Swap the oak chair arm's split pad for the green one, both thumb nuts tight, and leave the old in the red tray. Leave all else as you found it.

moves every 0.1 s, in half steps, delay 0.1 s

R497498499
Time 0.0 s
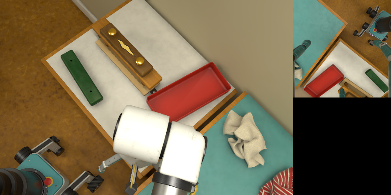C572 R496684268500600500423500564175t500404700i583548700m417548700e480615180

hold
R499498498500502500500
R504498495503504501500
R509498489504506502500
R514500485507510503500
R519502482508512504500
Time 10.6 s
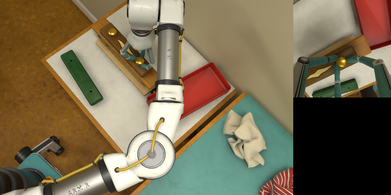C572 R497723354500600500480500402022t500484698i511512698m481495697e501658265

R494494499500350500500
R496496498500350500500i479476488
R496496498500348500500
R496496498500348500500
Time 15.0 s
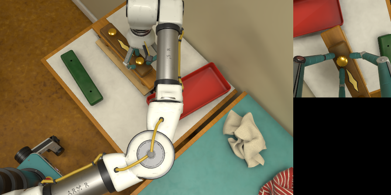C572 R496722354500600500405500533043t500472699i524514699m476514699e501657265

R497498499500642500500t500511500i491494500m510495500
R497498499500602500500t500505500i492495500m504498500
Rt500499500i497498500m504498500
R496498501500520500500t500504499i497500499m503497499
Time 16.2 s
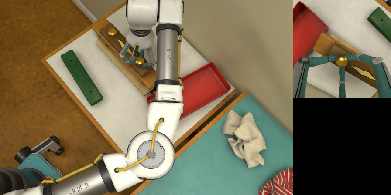C572 R496723354500600500423500564023t500482699i516508699m484509699e501658265

R496496501500352500500
R496496501500352500500
R496496501502352499500
R496496501502352499500
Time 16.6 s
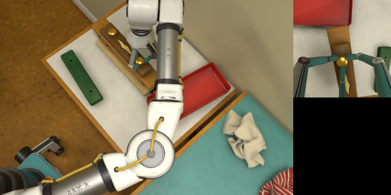C572 R497723354499600500401499486023t500482699i516508699m485509699e501657266

R496496501502350499500
R496496501500350500500
R496496501500350500500
R496496498500352500500
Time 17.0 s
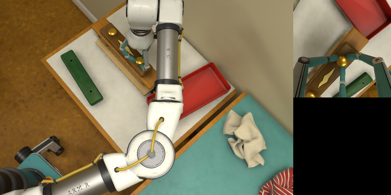C572 R497723354500600500445500416023t500483699i516508699m485510699e501658266

R496496498500352500500
R496496498500352500500
R496496498500352500500
R497496499502352499500
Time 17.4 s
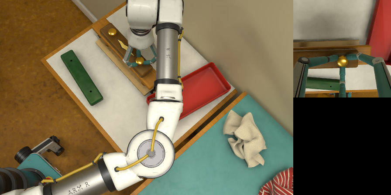C572 R496723354500600499526499404023t500483699i516508699m485510699e501658266

R497496499502352499500
R497496499500352500500
R497496499500350500500
R497496499500350500500
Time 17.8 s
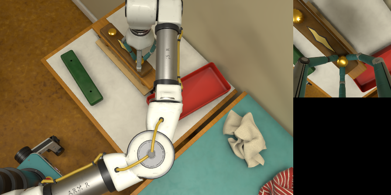C572 R496723354500600500590500456023t500483699i516509699m485510699e501659266

R499496498501350502500t500512496i483492494e502498499
R499496498500352500500
R497496499500352500500
R497496499500352500500t500506498i492496497m509495497
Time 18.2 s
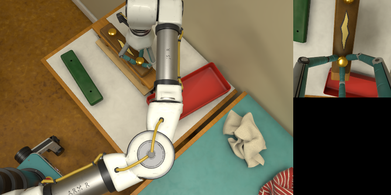C572 R496723354500600500592500538023t500482699i516509699m484509699e501658266

R497496499500352500500t500501500i501500500m500501500
R498496501500376500500t500499500i501501500m499501500
R497496499500422500500t500499500i501501500m499501500
Rt500499500i502501500m499501500
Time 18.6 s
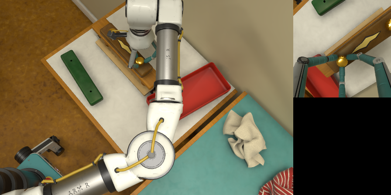C572 R496722354500600500539500592027t500480699i517510699m482510699e501659266

R497498499500488500500t500499500m498502500
Rt500493500i506503500m495504500
Rt500493500m495503500
Ri504503500
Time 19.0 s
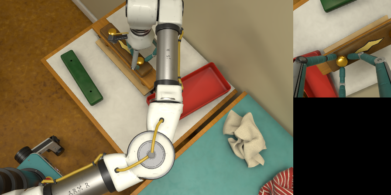C572 R496722354500600500530500595037t500475699i521512699m479513699e501659266

R497498499500508500500m498500500
R497498499500548500500
R497498499500592500500
R497498499500628500500
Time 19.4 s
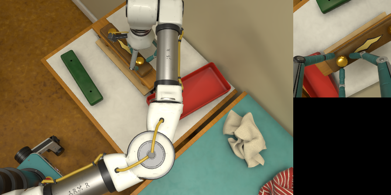C572 R496722354500600500542500591043t500472699i524514699m476514699e501659266

R497496499500642500500
R497496499500646500500
R497496499500648500500e499496503
R497498499500648500500
